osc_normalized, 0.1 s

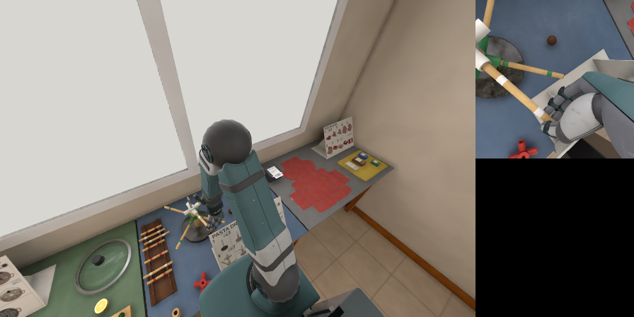R 375 85 242, -20 57 -80, 20 -77 -61, 7, tips 16 35 124, 24 58 125, 7 57 125. Base. Camera 14 133 1001, 65 -35 -67, -48 -88 0

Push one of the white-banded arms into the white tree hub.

[0.019, 0.001, -0.004, 0.000, 0.000, 0.000, 1.00, 0.000, 0.000, 0.000, 0.000, 0.000, 0.000, 0.000, 0.000, 0.000, 0.000, 0.000, 0.000]
